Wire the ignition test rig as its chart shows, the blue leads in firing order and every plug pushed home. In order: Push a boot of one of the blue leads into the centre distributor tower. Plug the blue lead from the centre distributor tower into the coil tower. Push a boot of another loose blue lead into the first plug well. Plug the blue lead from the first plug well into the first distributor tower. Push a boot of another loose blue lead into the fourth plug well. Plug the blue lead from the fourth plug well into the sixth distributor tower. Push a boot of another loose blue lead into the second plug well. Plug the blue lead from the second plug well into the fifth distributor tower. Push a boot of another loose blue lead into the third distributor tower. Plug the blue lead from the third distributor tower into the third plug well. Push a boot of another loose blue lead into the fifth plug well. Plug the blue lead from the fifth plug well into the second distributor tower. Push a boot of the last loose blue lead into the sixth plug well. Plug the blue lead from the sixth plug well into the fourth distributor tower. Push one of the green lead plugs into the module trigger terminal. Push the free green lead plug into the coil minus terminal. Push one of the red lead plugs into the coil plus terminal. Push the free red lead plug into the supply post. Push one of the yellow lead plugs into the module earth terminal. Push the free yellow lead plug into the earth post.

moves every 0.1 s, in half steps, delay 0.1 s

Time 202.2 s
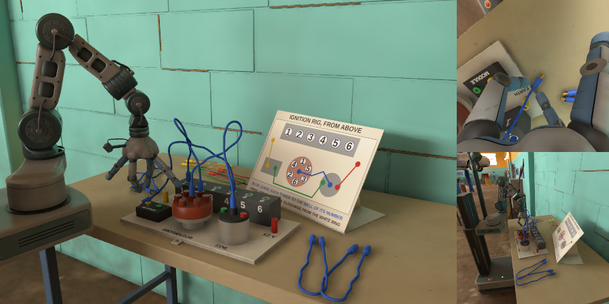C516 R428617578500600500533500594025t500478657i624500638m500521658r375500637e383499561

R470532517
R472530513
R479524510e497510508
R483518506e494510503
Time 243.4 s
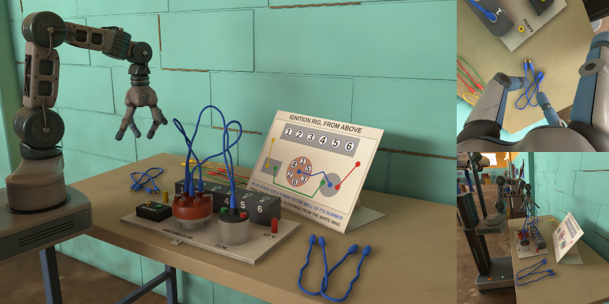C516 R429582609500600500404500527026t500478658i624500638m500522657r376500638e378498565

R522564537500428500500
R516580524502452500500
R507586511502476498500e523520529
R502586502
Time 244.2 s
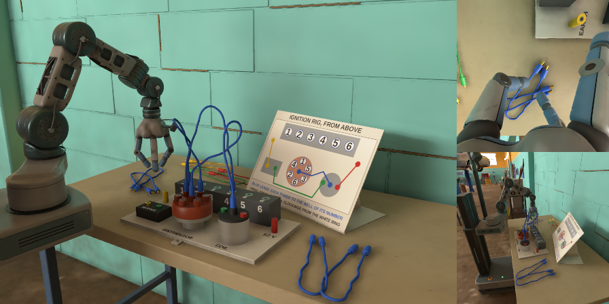C516 R433611616500600500402500481026t500478658i624500638m500522657r376500638e390505577

hold
hold
hold
hold
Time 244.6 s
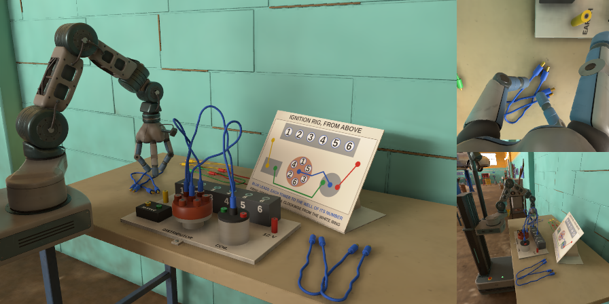C516 R433613616500600500402500481026t500478658i624500638m500522657r376500638e390505577

R502510496
R505526488500502500500
R508544481500504500500
R508556477500506502500
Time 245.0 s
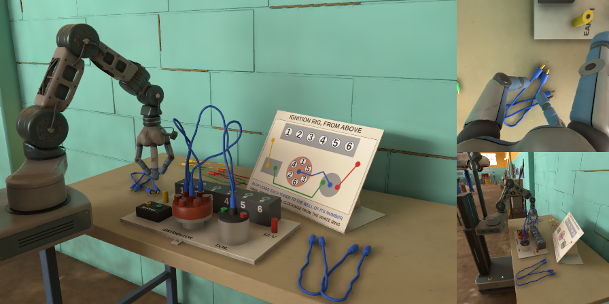C516 R434618614500600500402500482026t500478658i624500638m500522657r376500638e393506578

R508554481
R505546488500502500500
R501534494
R500524496m500501501
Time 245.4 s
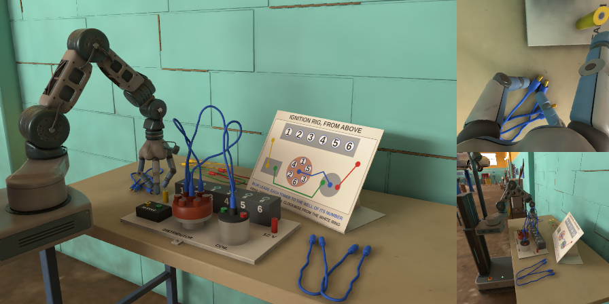C516 R435628611499600500401499485025t500478658i624500638m500521657r376500638e398509580

R500512500
R500504500
R500500500
hold
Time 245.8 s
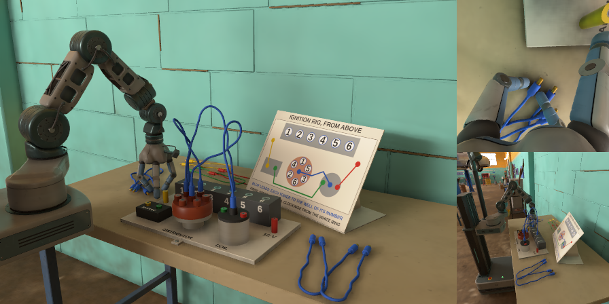C516 R435630611500600500401499485025t500478658i624500638m500522657r376500638e399510581

hold
hold
hold
hold
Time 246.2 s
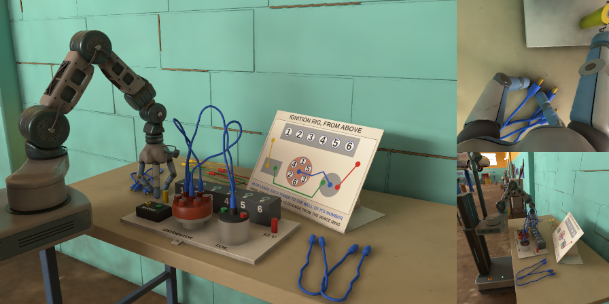C516 R435629611500600500401499485025t500478658i624500638m500522657r376500638e399510581

Rt500505500m500495500
hold
Rt500505500m500495500
Rt500505500m500495500
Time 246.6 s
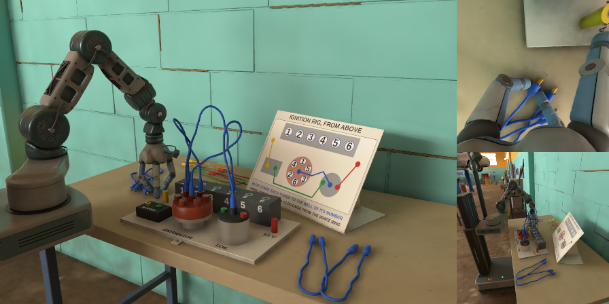C516 R435629611500600500401500485016t500482658i624500638m500518657r376500638e399510581

Rt500505500m500495500
Rt500501500m500499500
Rt500503498i499500501m500494497r502500502
Rt500506496i496500504m500489494r505500505
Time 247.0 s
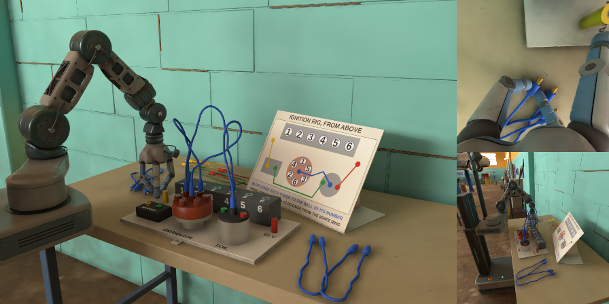C516 R435629611500600500401500485013t500484658i624500638m500516658r376500638e399510581

Rt500509495i493500506m500485492r507500506
Ri493500506m500487492r507500506
R500496500t500509496i493500506m500486493r507500505
R500486500i493500505r507500505
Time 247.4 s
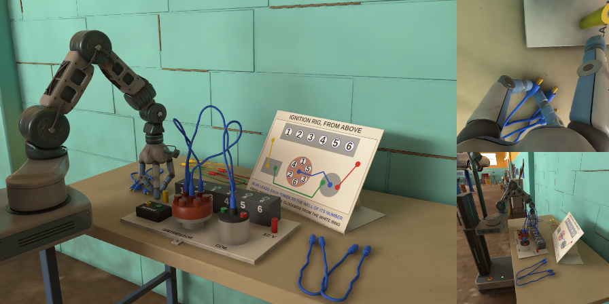C516 R435629611500600500401499484011t500485657i617500644m500515657r383500645e399510581

R500470500500502500500i493500505r507500505
R500450500500504500500t500508496i493500505r507500505
R501430494500510500500i493500505r507500505
R506408483500520500500i493500504r507500504
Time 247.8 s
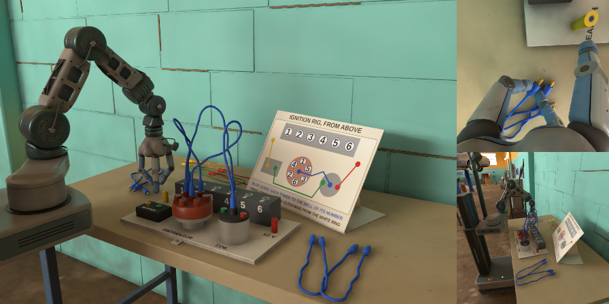C516 R435619611500600500401500488011t500486657i609500650m500515657r392500650e394506577

R512410459502536500500i497500502r506500503
R520442422502558500500
R527474392500574500500i498500501r505500502
R531492381502580500500i499500500r506500503
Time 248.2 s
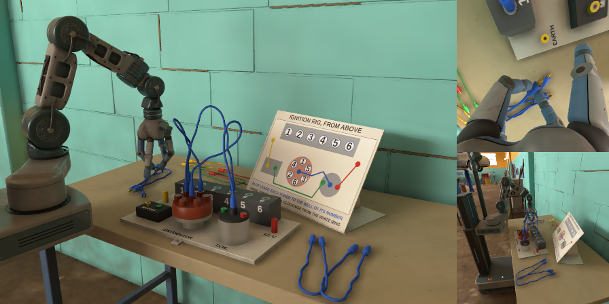C516 R439606596501600501404500527011t500486657i606500652m500515657r398500654e387500565

R528508388502574500500
R521530414502556500500i499500501m500486492
R514544445500536500500i496500502
R507542475500518500500e522512502
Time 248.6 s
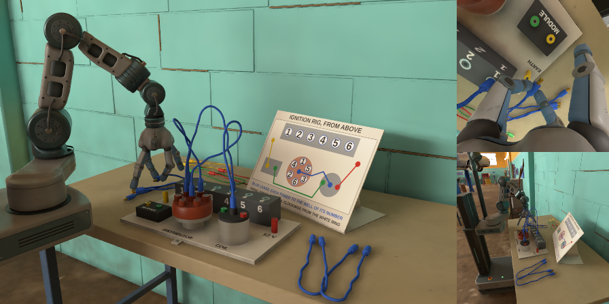C516 R443611577502600503423499564010t500486657i604500653m500515657r403500656e390499560

R501530492i501500499
R498514500i499500500m500486493
R500504500i498500501
hold
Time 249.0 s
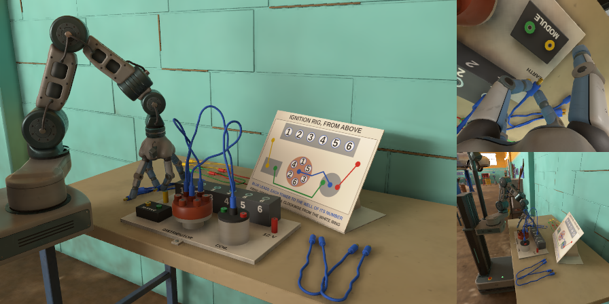C516 R444615576502600503425499566011t500486657i601500654m500515657r403500656e392500561

hold
hold
hold
R500508500498500498500t500510495m500483491r499500499
R500516498t500516491i500500499m500474484r497500499
